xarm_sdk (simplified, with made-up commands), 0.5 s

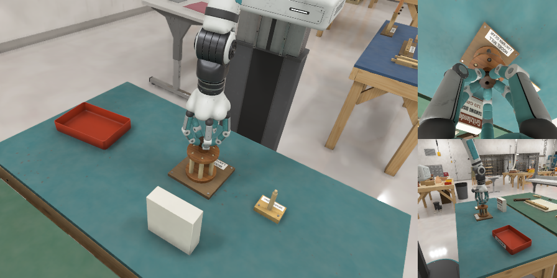R 519 58 132, 0 0 -100, 35 94 0, 24, tips 0 -20 145, 19 -7 144, 11 16 144, -11 17 144, -19 -6 144. Camera 1054 316 617, -70 -32 -63, -49 87 10
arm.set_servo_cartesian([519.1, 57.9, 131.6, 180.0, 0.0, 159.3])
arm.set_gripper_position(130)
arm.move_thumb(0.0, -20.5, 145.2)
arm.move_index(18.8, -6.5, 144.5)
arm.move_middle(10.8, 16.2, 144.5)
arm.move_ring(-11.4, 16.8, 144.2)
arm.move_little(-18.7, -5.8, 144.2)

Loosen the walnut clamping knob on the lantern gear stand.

arm.set_servo_cartesian([518.2, 58.2, 133.7, 180.1, 0.0, 219.8])
arm.set_gripper_position(50)
arm.move_thumb(0.0, 0.9, 132.2)
arm.move_index(-8.5, 2.6, 125.2)
arm.move_middle(-4.2, -8.4, 124.7)
arm.move_ring(3.7, -8.0, 124.3)
arm.move_little(8.1, 2.1, 125.6)
